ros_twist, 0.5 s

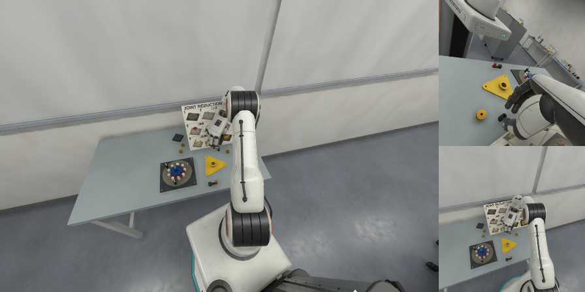R 568 -167 59, -3 5 -100, -42 91 6, 22, tips 22 45 177, 34 87 178, 9 88 178, -14 57 94, -30 56 84. Camera 10 120 804, 56 -30 -77, -47 -88 0

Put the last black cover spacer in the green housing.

twist: {linear: {x: -0.006, y: -0.002, z: -0.045}, angular: {x: -0.01, y: -0.01, z: -0.02}}
gripper: {position: 0.021}
thumb: {thumb_x: 0.000, thumb_y: 0.000, thumb_z: 0.000}
index: {index_x: 0.000, index_y: 0.000, index_z: 0.000}
middle: {middle_x: 0.000, middle_y: 0.000, middle_z: 0.000}
ring: {ring_x: 0.000, ring_y: 0.000, ring_z: 0.000}
little: {little_x: 0.000, little_y: 0.000, little_z: 0.000}
